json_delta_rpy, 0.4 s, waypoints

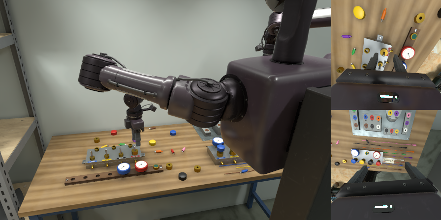R 405 -314 344, 0 0 -100, 0 -100 0, 110. L 489 301 112, 1 -1 -100, -100 -2 -1, 44. Base. Camera -369 511 673, 84 -34 -42, -38 -93 1

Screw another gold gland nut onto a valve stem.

{"right": {"position": {"x": 0.5, "y": -0.4, "z": -0.1}, "rotation": {"roll": 0.1, "pitch": 0.0, "yaw": 0.0}}, "left": {"position": {"x": -49.8, "y": -67.8, "z": 3.1}, "rotation": {"roll": 0.1, "pitch": 0.3, "yaw": 37.2}}, "base": {"forward": -0.2, "left": 0.0, "turn_left": 0.0}}
